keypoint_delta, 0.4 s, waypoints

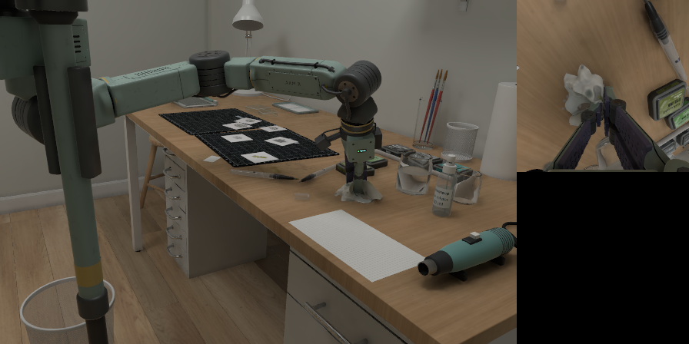R 231 339 884, 17 94 30, -5 -30 95, 2. Camera 1101, 1 34 94, 100 -4 0

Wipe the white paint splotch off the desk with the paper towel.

R500503499500502497500499505
